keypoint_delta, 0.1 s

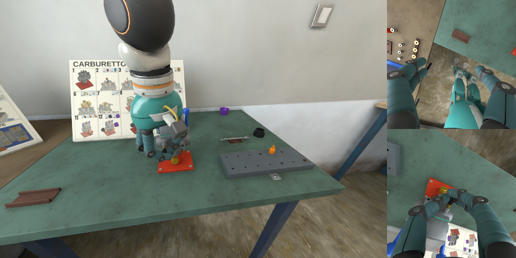R -63 187 233, -2 98 18, -80 9 -59, 1, tips 0 -11 145, 12 0 143, -12 14 146. L -375 62 120, 1 100 1, 87 -1 49, 95, tips 0 56 146, 12 -55 147, -12 -56 147. Base. Head -9 29. Camera 282, 0 48 88, 100 0 0

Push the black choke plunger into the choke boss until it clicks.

R500500502495500498503500504t500509496i500499499m500487495 L500500500t500500500i500500500m500500500 E501500
